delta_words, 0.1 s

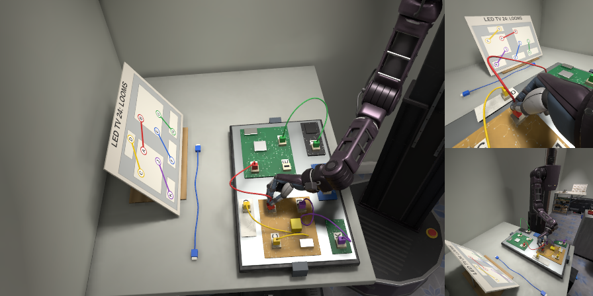R 78 941 562, -55 72 -41, -59 1 81, 0, tips 13 34 105, 14 43 105, 3 49 105, -8 36 47, -18 35 43. Base. Camera 1040, -5 78 63, 100 6 0

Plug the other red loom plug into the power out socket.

R left 1 down 1 tipnear 2 cw 1 tipleft 2t502522491i504480490m500500500r500500500l500500501 B500500500
